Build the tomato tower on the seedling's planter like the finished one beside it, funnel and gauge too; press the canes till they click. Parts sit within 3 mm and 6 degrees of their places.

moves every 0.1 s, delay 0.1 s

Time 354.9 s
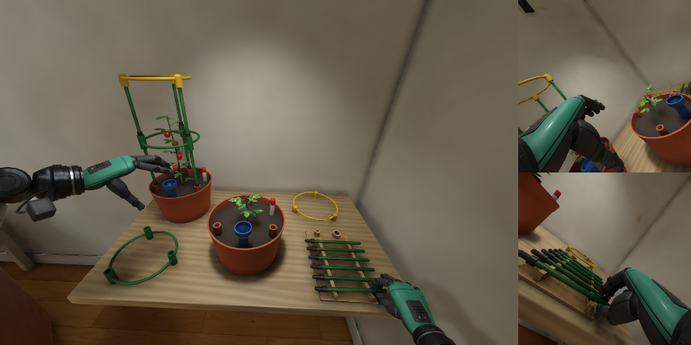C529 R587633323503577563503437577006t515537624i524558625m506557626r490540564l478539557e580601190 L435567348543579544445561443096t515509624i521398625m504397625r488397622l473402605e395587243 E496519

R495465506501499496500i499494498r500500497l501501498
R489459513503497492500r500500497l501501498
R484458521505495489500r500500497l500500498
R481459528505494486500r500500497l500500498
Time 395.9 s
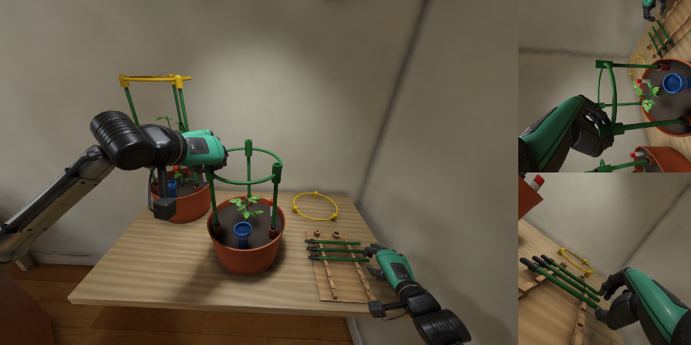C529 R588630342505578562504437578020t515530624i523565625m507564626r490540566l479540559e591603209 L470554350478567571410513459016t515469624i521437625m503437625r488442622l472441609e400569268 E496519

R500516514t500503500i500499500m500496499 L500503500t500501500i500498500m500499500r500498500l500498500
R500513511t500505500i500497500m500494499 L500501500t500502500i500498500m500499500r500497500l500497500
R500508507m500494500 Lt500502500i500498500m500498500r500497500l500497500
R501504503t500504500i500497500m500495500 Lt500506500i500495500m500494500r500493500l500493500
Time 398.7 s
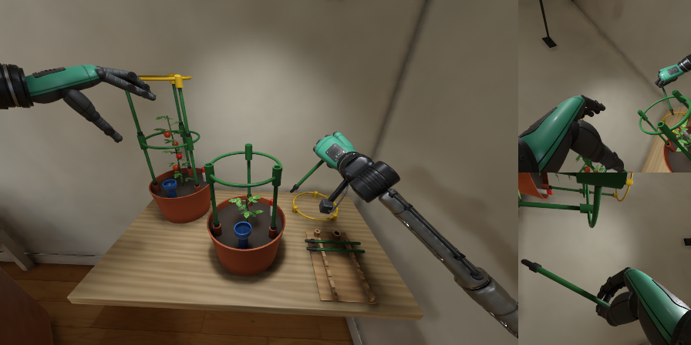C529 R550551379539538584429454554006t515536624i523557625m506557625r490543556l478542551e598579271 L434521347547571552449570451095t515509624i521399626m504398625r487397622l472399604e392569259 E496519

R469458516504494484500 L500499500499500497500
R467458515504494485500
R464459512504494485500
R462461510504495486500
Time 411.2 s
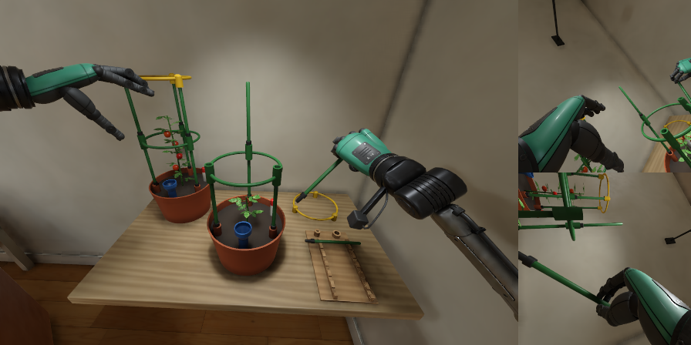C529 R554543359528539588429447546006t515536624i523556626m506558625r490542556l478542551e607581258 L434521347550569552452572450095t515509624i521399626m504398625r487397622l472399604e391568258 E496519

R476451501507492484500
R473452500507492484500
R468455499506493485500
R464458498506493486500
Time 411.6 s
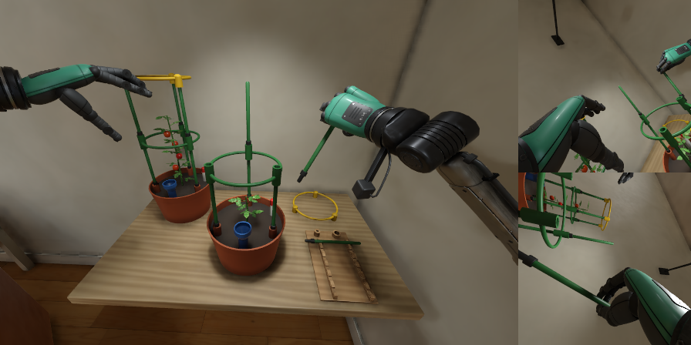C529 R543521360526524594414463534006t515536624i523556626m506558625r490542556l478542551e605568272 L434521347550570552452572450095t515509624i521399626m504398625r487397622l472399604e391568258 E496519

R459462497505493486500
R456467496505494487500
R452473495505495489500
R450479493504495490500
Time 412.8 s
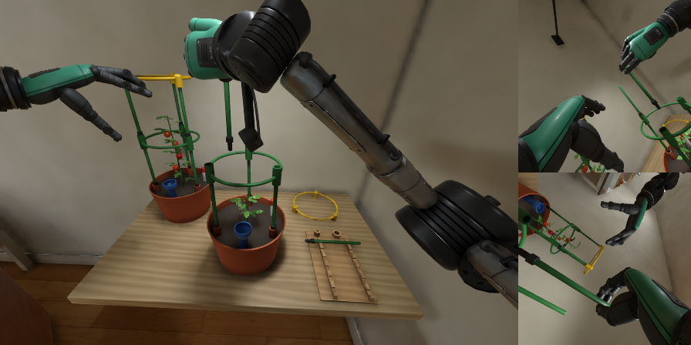C529 R478500352514501599401498514006t516536624i524557626m506558625r490543555l478542550e561546298 L434521347550570552452572449095t515509624i521399626m504398625r487397622l472399604e391568258 E496519

R478513495501499499500
R493511498
R500507500
hold
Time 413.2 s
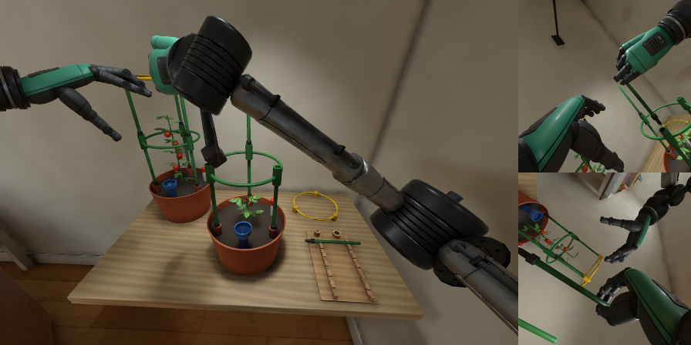C529 R470506351513500599401500513006t516536624i524557626m506558625r490543555l478542550e558548298 L434521347550570552452572450095t515509624i521399626m504398625r487397622l472399604e391568258 E496519

hold
hold
hold
hold
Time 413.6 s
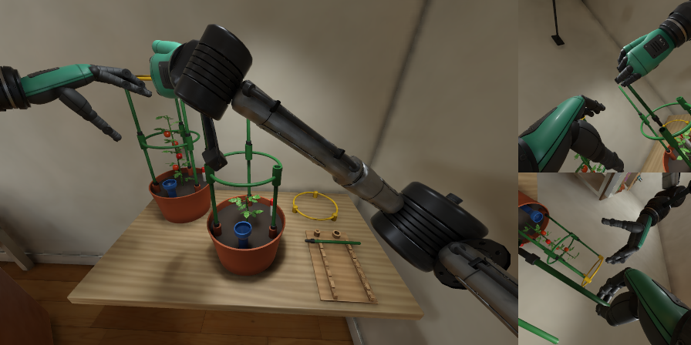C529 R470506351513500599401500513006t516536624i524557626m506558625r490543555l478542550e558548298 L434521347550570552452572450095t515509624i521399626m504398625r487397622l472399604e391568258 E496519

R498501500
R496504500
R496506500
R498507500
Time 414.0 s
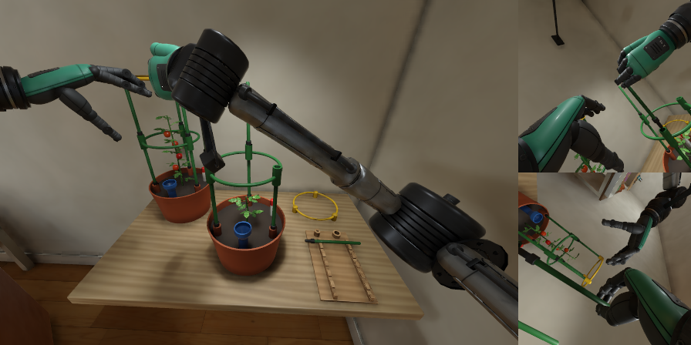C529 R469507351513500599401500513006t516536624i524557626m506558625r490543555l478542550e557549297 L434521347550570552452572450095t515509624i521399626m504398625r487397622l472399604e391568258 E496519

R500507500
R501506500
hold
R500500499
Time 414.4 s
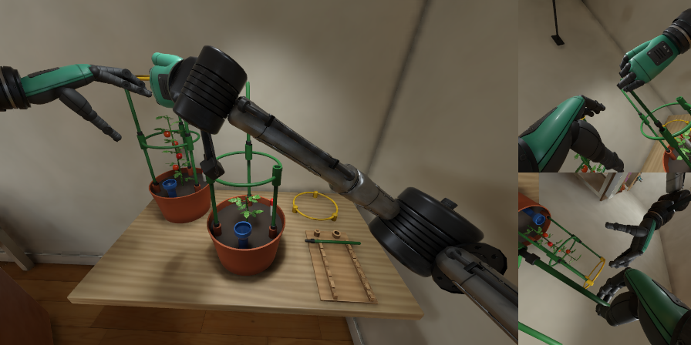C529 R469510351513500599401500513006t516536624i524557626m506558625r490543555l478542550e558550297 L434521347550570552452572450095t515509624i521399626m504398625r487397622l472399604e391568258 E496519

hold
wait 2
R500503500
R500506500t501510497i499494498m500496498
R500507499t500503499i500498499m500499499
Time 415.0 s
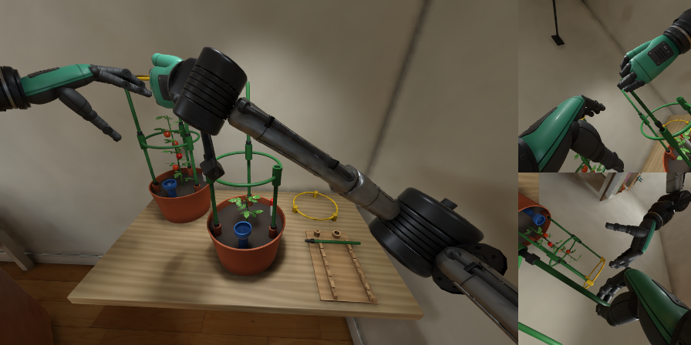C529 R469511351513500599401500513006t516536624i524557626m506558625r490543555l478542550e558551297 L434521347550570552452572450095t515509624i521399626m504398625r487397622l472399604e391568258 E496519

R500506499t500499500i500501500m500501500
R500504500t500499500i500502500m500501500
R500502499t500498500i499502500m500502500 L501499500
R500501492t500498500i500502500m500503500 L507498501
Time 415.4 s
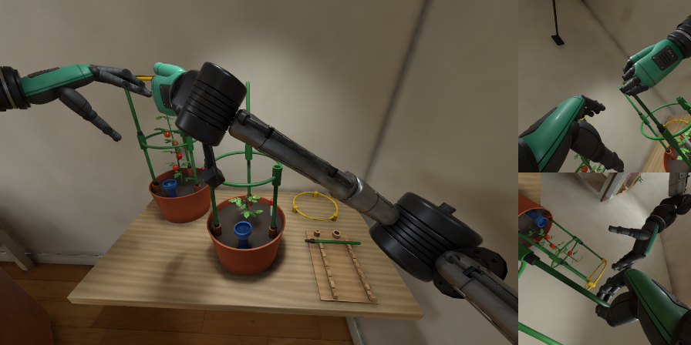C529 R469513351513500599401500513009t515534624i524558626m507559625r490543555l478542550e558553297 L434521347550570552452572450095t515509624i521399626m504398625r487397622l472399604e391568258 E496519

R499500484t500495500i500507500m500506500r500499501l500499501 L515497503499500501500
R500499478500500501500t500494500i500508500m500506500r500499502l501497503 L528495506498499503500
R505498477499501502500t500499500i500502499m500501500r500499505l500499504 L540493509496499504500
R518497484498502504500t500499500i500501499m499500500r500499504l501498504 L548490510493498506500
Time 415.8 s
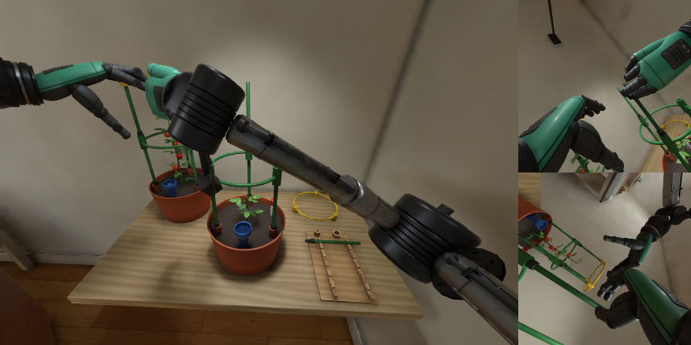C529 R469513344513500599401499513021t515529624i524565626m507565625r490542557l478540552e558553297 L443519349547572551451569447095t515509624i521399626m504398625r487397622l472399604e394565263 E496519

R531496493497503507500m500499500r500499507l501499505 L551489510491498509500
R544496502496504510500l501499504 L553491507491498509500
R552497507495506512500r500499505l500500503 L553495503491498508500
R554500511495506513500r500500502 L549502500493498506500
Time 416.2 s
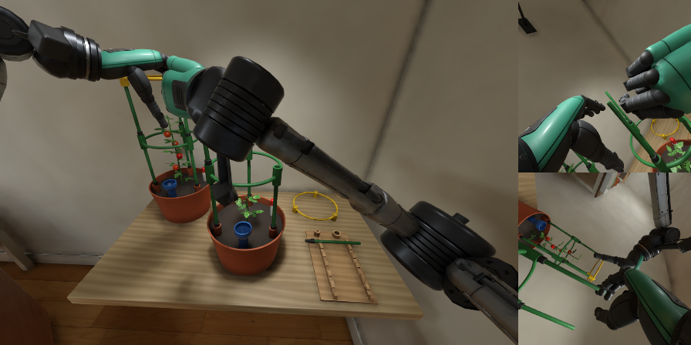C529 R481512341516505599402490517020t515529624i524565625m506564625r490541564l479539557e565557296 L462516352538582542445557439095t515509624i521399626m504398625r487397622l472399604e401556273 E496519

R553502512495506514500l500500502 L542509499496498504500
R552506513495507514500 L527516499498499503500
R552508514495507515500e533515482 L512520499
R551512515494507515500 L504522500
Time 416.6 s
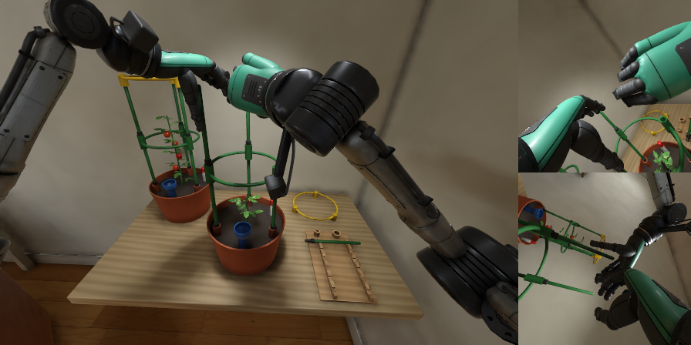C529 R504514346523517596408472527020t515529624i524565625m507564625r490540566l479539560e579564290 L479520352531588537443548433095t515509624i521399626m504398625r487397622l472399604e409552279 E496519

R550515515494507515500 L500521502
R549518515494507515500 L500517502
R548522514494507515500 L500518502
R546527515494507515500i500499500 L500517504
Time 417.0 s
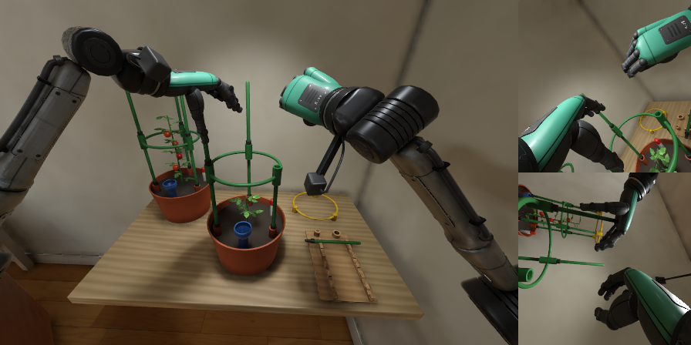C529 R529522354526533591421453540020t515529624i524565625m507564625r490540566l479539560e595574277 L480526352530587538442549434095t515509624i521399626m504398625r487397622l472399604e408556278 E496519

R544531517494507515500 L500516506
R541535516494508515500 L500512506
R539537514494508515500 L500506505
R537539511494507515500 L500496503
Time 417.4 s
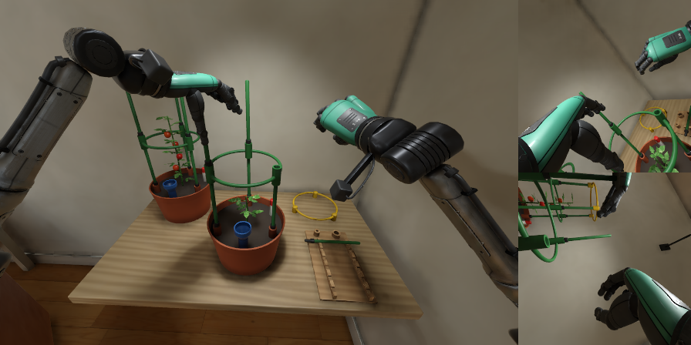C529 R548536359526547585439440552020t515529624i524564625m507564625r490540566l479539560e602582264 L480526352529588538442547434095t515509624i521399626m504398625r487397622l472399604e408555279 E496519

R536541509495506514500 L500486500
R534542506495506514500 L500483498
R532543504495507513500 L500487497
R529545503495507512500 L500494499500500499500
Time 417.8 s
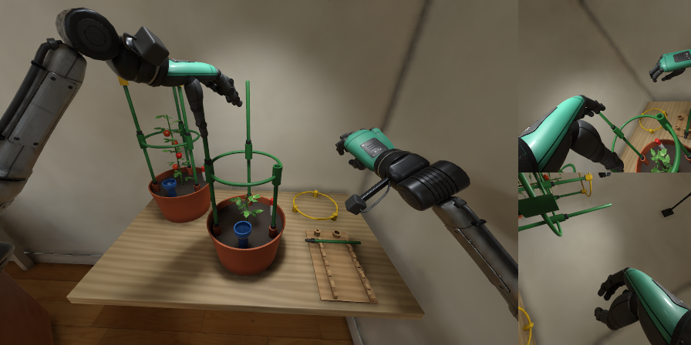C529 R564555361522558578458433561020t515529624i524564625m507564625r490540566l479539560e604590250 L480521352530588537442547434095t515509624i521399626m504398625r487397622l472399604e409552279 E496519

R527548502495506512500 L499498500
R526549501495505512500
R526549500496505512500 L500500500
R524549498496505511500
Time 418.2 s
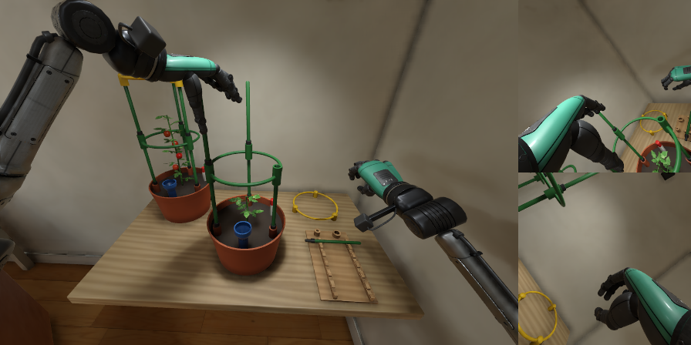C529 R575576362516567572476432569020t515529624i524564625m507564625r490540566l479539560e601597238 L480520352531588536443548433095t515509624i521399626m504398625r487397622l472399604e409552279 E496519

R522550497496505510500
R520551497496505509500
R518552497496504509500
R515552496497504508500
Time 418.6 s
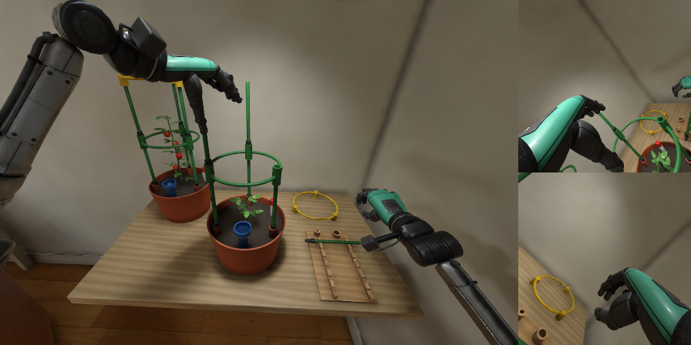C529 R585598361510573567491433574020t515529624i524564625m507564625r490540566l479539560e596602229 L480521352531588536443548433095t515509624i521399626m504398625r487397622l472399604e409552279 E496519

R511553495497504507500
R506551495497503506500
R502546496498502505500
R500533497499501503500
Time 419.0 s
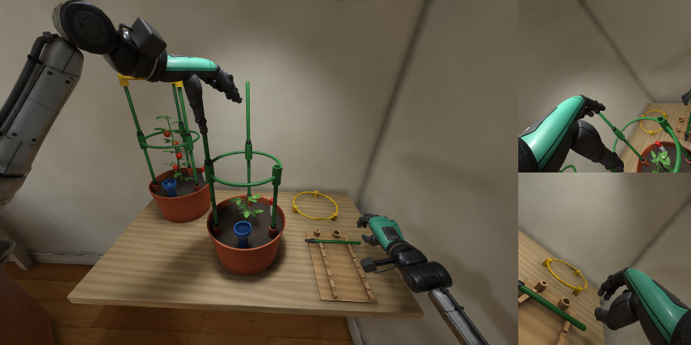C529 R589621359505577564501436577020t515529624i524564625m507564625r490540566l479539560e590605225 L480521352531588536443548433095t515509624i521399626m504398625r487397622l472399604e409552279 E496519

R499520498499501502500
R499509499
R499503500500500500500
hold
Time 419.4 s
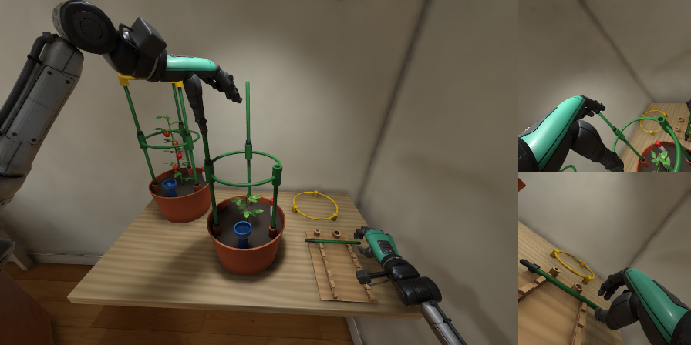C529 R588629358504578563504437578020t515529624i524564625m507564625r490540566l479539560e588606225 L480521352531588536443548433095t515509624i521399626m504398625r487397622l472399604e409552279 E496519

R500499500
hold
hold
hold
R500504503
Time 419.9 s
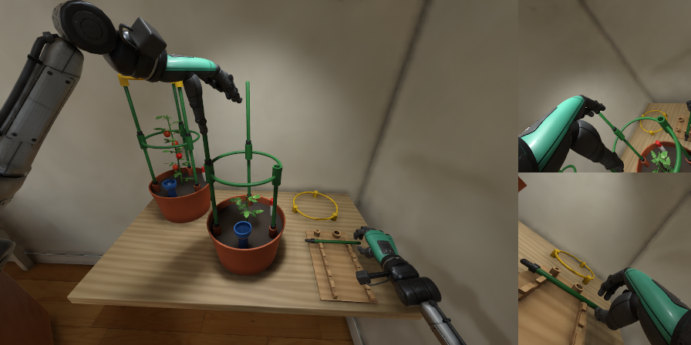C529 R588629358504578563504437578020t515529624i524564625m507564625r490540566l479539560e588606225 L480521352531588536443548433095t515509624i521399626m504398625r487397622l472399604e409552279 E496519

R501508507
R501513512
R501515514t500503500i500498500m500497500
R501513511t500505500i500496500m500495500
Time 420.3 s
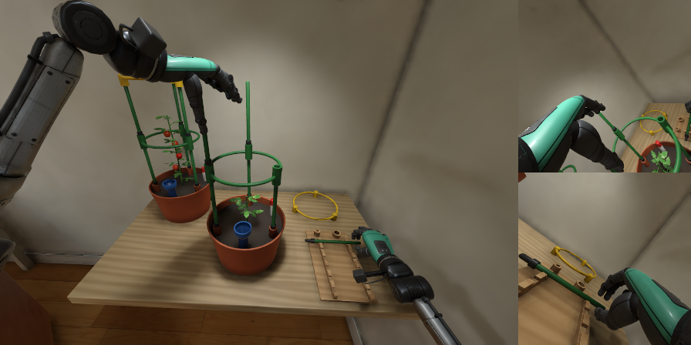C529 R589634363504578563504437578019t515529624i524564625m507563625r490540566l479539560e587607230 L480521352531588536443548433095t515509624i521399626m504398625r487397622l472399604e409552279 E496519

R500508507t500505500
R500503503t500505500i500496500m500495500
Rt500505500i500496500m500495500
Rt500505500i500496500m500497500
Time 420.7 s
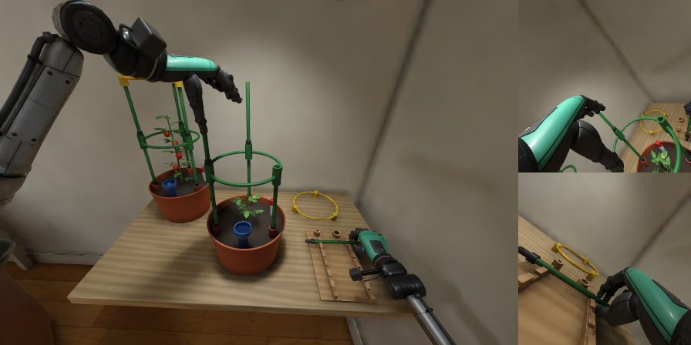C529 R589636365504578563504437578009t515535625i524559625m507558626r490540566l479539560e587607232 L480521352531588536443548433095t515509624i521399626m504398625r487397622l472399604e409552279 E496519

Rt500500499i499495500m500500499
Rt500505498i499499499m499497498
Rt500510497i499497499m499494498r500500498l500500498
R500501500t501515496i499496498m499493498r500500497l501500497
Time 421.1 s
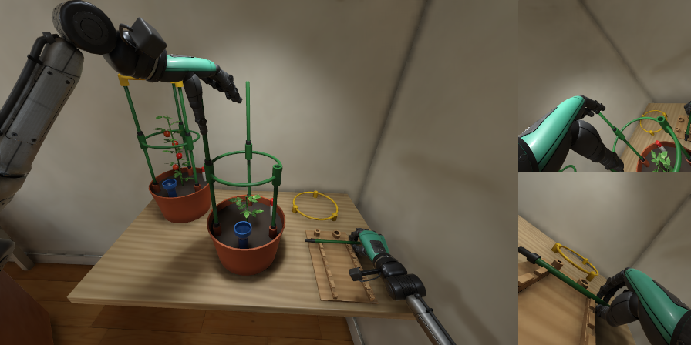C529 R589636365504578563504437578007t515535624i524558625m506557625r490541565l479539560e587607232 L480521352531588536443548433095t515509624i521399626m504398625r487397622l472399604e409552279 E496519

R500501500i499495498m500493497
Ri499494498m500492497r500500497l501501497
Rr500500497
Rl501500498
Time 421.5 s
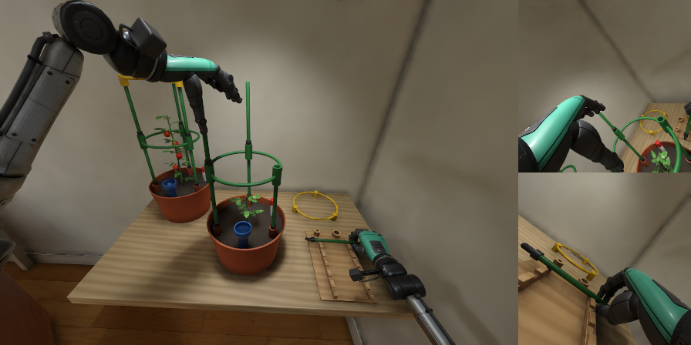C529 R589637365504578563504437578006t515536625i524558625m507557626r490540561l479540556e587607232 L480521352531588536443548433095t515509624i521399626m504398625r487397622l472399604e409552279 E496519

Rm499492496r500500497l500500498
R500496499 L496498501
R500489499r500501497l500500498 L490495502
R499477500500500499500 L480492503502500498500
